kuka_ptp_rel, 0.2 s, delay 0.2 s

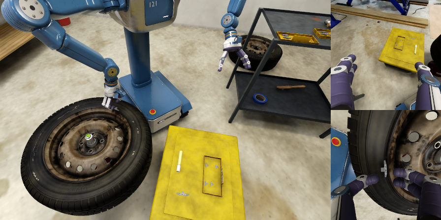R joints 119 63 137 39 48 -29, 265 -353 542, 2 -12 -99, 46 -88 12, 27, tips 0 -23 130, 12 22 131, -12 22 131. L joints 141 42 134 -23 30 46, 524 234 725, 69 -32 -65, -46 -89 -5, 126, tips 0 75 145, 12 -74 147, -12 -74 147. Torso joints 527. Camera 914 -479 1239, -52 38 -77, 56 83 3

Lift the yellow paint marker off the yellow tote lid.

R: PTP_REL {A1 0.10, A2 -0.82, A3 -0.08, A4 0.22, A5 -0.65, A6 0.82}
R: GRIP(28.1)
L: PTP_REL {A1 0.43, A2 -0.53, A3 -0.03, A4 1.58, A5 -0.35, A6 -0.61}
